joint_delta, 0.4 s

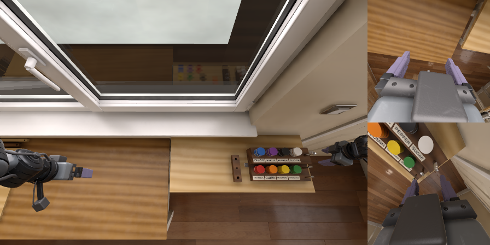R joints 66 74 -111 62 -48 13 24, 345 -678 202, 0 0 -100, 87 -50 0, 57. L joints 19 95 -34 141 -77 -9 138, 254 388 386, 0 0 -100, 0 -100 0, 94. Torso joints 700. Base. Head 0 69. Camera 216 0 987, 36 0 -93, 0 -100 0

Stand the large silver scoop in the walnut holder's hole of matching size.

R507588513604492461492537 L500499501500498500501500 B500500500
